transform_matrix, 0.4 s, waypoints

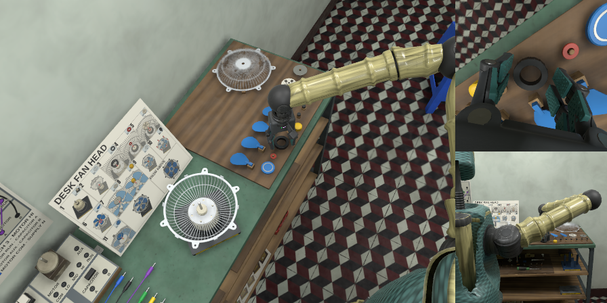R 718 -303 38, 0 -1 -100, 59 81 -1, 63. Base. Camera 246 274 1201, 43 -30 -85, -71 -70 -11
matrix: -0.809 0.588 -0.003 0.718 0.588 0.808 -0.006 -0.303 -0.001 -0.007 -1.000 0.038; gripper: 0.063
base: 0.000 0.000 0.000

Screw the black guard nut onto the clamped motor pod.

matrix: -0.809 0.588 -0.001 0.718 0.588 0.809 -0.005 -0.303 -0.002 -0.005 -1.000 0.031
